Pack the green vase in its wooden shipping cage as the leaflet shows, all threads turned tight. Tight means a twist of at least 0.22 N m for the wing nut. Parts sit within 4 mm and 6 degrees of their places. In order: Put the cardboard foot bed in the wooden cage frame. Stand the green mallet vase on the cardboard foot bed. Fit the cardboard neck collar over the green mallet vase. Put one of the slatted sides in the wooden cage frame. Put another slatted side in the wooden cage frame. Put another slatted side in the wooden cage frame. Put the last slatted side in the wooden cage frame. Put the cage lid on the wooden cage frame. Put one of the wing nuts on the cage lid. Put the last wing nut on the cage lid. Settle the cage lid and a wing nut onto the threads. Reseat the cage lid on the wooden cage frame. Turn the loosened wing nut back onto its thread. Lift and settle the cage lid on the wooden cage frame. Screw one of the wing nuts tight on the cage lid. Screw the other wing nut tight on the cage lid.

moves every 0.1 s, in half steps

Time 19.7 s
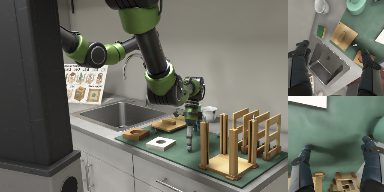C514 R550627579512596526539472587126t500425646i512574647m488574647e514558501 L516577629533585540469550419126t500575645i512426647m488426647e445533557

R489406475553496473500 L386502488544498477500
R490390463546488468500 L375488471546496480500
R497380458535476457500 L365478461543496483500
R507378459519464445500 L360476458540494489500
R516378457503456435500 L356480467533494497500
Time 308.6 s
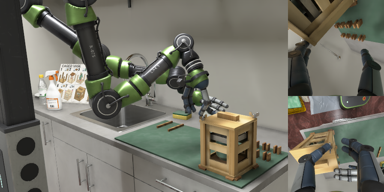C514 R544581526496600505435494576027t500478645i512522647m488522647e463566514 L575596562576550459508556583126t500575645i512426646m488426647e449533582

R506490528500402500500t500501500
R510502529500402498500t500498500
R508510518500412498500 Li500504502
R503510507500440498500
hold
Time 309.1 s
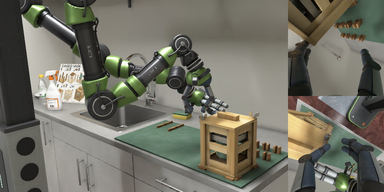C514 R546581531494600501402494520028t500477645i512522647m488522647e460567513 L575597562576550459508556583126t500575645i512426646m488426647e449533582

hold
Li500505502
hold
R498500500500498500500
R497508497500488500500
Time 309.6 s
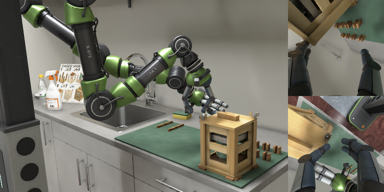C514 R546582531494600501401494515028t500477645i512522647m488522647e459567513 L575596562576550459508556583126t500575645i512426646m488426647e449533582

R495516497500478500500
R495520497500480500500
R496520499
R503514497500500500500
R509506496500510498500
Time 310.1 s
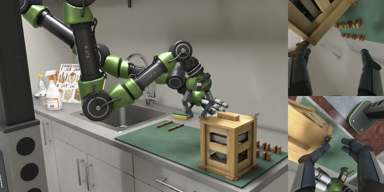C514 R546586530494600500400494506028t500477645i512522647m488522647e457567512 L575596562576550459508556583126t500575645i512426647m488426647e449533582

R514500493500522498500
R514500493500530500500
R512500491500538500500t500499501 Li500505502
R509498488500540500500
R505498487500540500500t500498501
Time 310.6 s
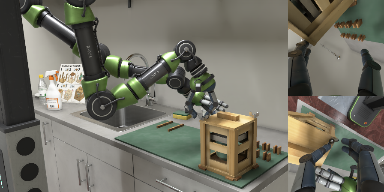C514 R549586528494600502405494529026t500479645i512522647m488522647e460567513 L575596562576550459508556583126t500575645i512426647m488426647e449533582

R503496486500538500500
R500484492500528500500t500497501
R498472498t500496501
R496464501
R494466501498498500500t500505500i500496500m500496500
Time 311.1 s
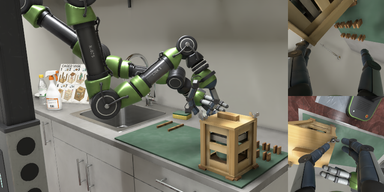C514 R550582527495600503410494544030t500475646i512522647m488522647e463566514 L575596562576550459508556583126t500575645i512426647m488426647e449533582

R494478499498484500500i500495500m500495500
R500490498500470500500t500507499i500495500m500495500
R503498497500458500500t500508497i500494498m500494498
R505502497500458500500t500502500i500498500m500498500
R503502497500470500500
